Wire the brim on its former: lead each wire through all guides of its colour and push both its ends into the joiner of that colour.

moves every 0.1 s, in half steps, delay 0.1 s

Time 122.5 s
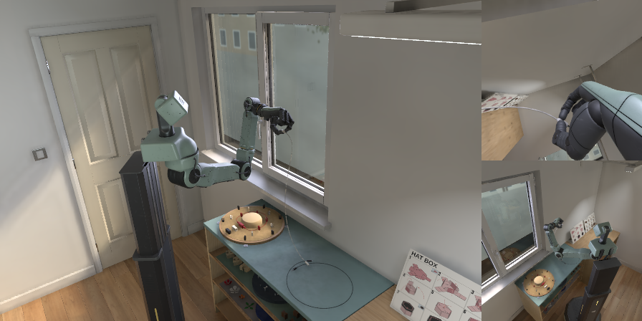C524 R538649671513562423579446470000t524544628i526565631m508554576r487552567e483705693

R468490506495512497500
R481494505498508499500
R488496501498504499500
hold
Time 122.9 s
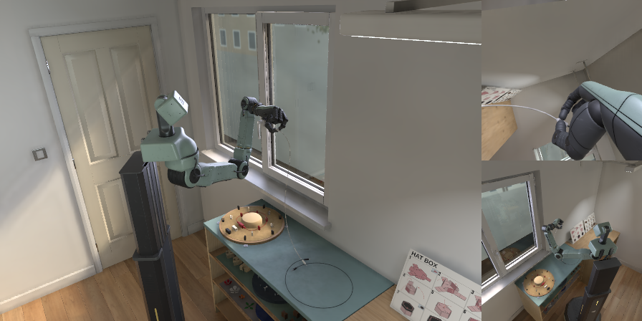C524 R533647672509559420576444467000t525544629i526565631m508554576r487552567e480705696

R500498500500502500500
hold
hold
R500500498
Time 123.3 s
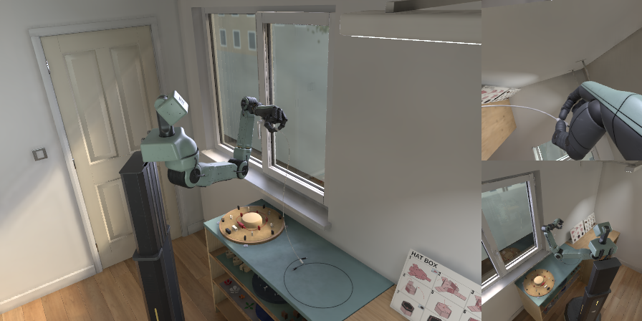C524 R532646672508559420575443466000t525544629i526565631m508554576r487552567e480705696

hold
hold
R500500500
hold
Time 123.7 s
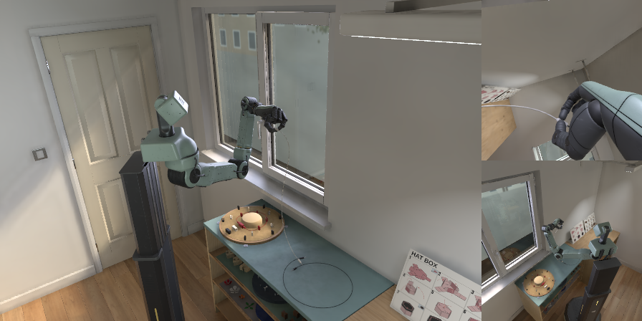C524 R532646672508559420575443466000t525544629i526565631m508554576r487552568e480705696

hold
hold
hold
hold
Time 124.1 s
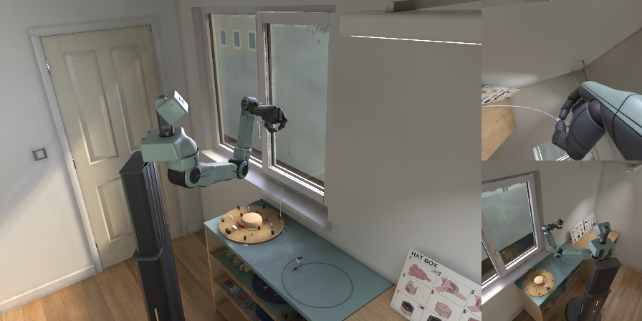C524 R532646672508559420575443466000t525543629i526565631m508554576r487552567e480705696

hold
hold
hold
hold
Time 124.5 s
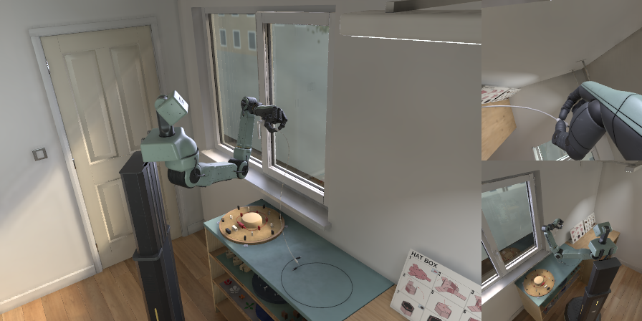C524 R532646672508559420575443466000t525543629i526565631m508554576r487552567e480705696

hold
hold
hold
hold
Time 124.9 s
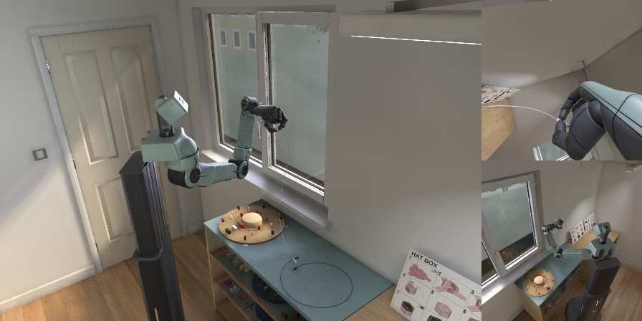C524 R532646672508559420575443466000t525543629i526565631m508554576r487552568e480705696

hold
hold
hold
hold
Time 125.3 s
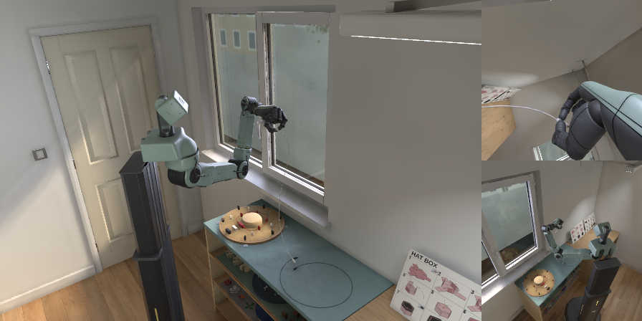C524 R532646672508559420575443466000t525543629i526565631m508554576r487552568e480705696

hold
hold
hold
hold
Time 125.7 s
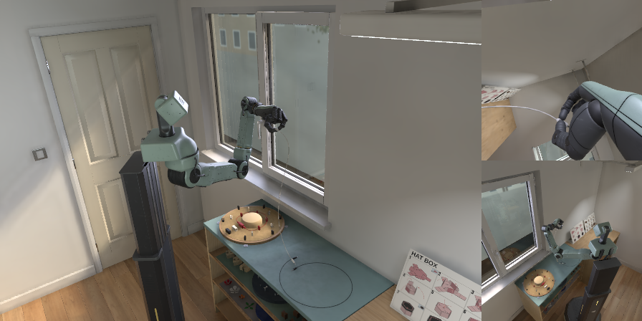C524 R532646672508559420575443466000t525543629i526565631m508554576r487552567e480705696

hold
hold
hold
Rt501517491i502485491
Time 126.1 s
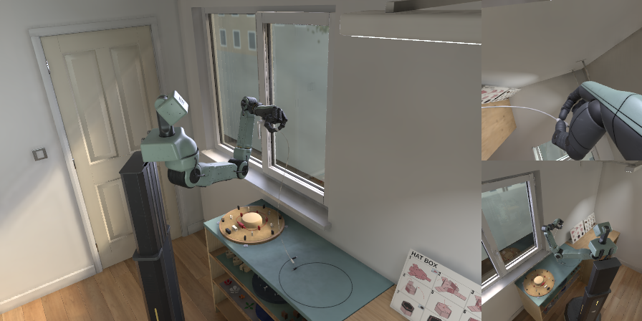C524 R532646672508559420575443466000t525543629i526565631m508554576r487552567e480705696

hold
hold
hold
hold
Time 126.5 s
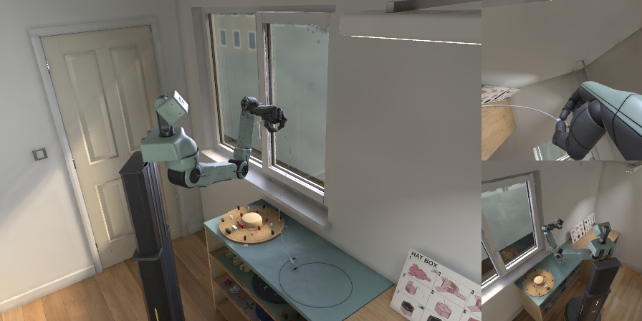C524 R532646672508559420575443466000t524543629i525565631m508554576r487552568e480705696

hold
hold
hold
hold
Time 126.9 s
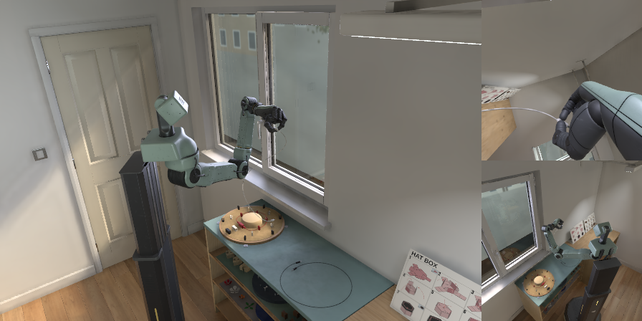C524 R532646672508559420575443466000t524544629i525565631m508554576r487552568e480705696

hold
hold
hold
hold
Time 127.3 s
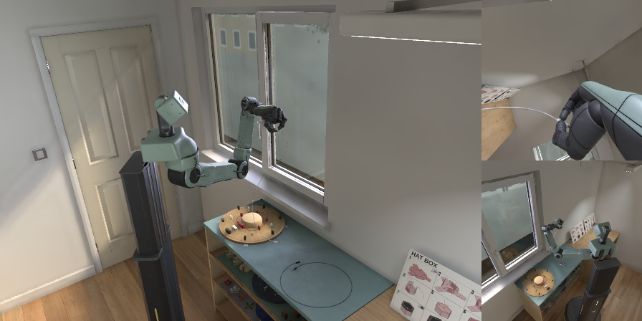C524 R532646672508559420575443466000t524544629i525565631m508554576r487552567e480705696

hold
hold
hold
hold
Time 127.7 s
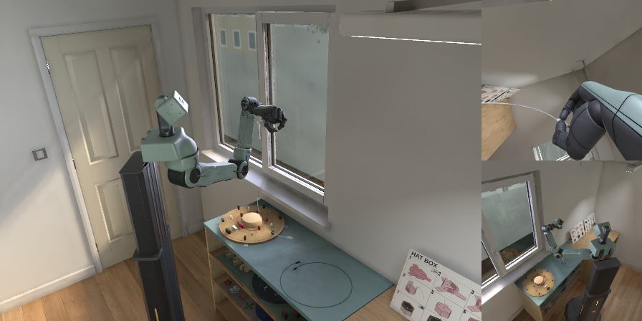C524 R532646672508559420575443466000t524544629i525565631m508554576r487552567e480705696

Rt501516490
hold
hold
hold
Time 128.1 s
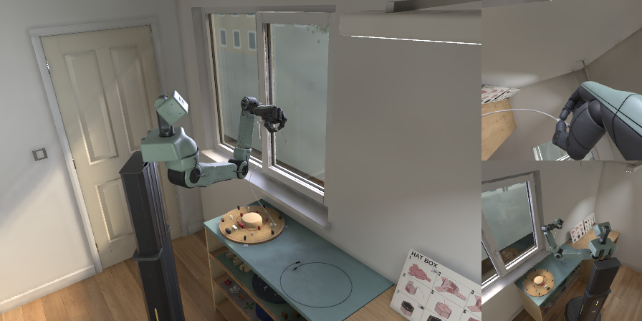C524 R532646672508559420575443466000t524544629i525565631m508554576r487552567e480705696

hold
hold
hold
hold
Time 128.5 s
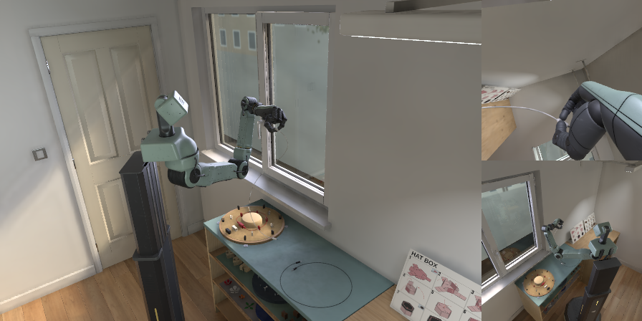C524 R532646672508559420575443466000t524544629i525565631m508554576r487552568e480705696

hold
hold
hold
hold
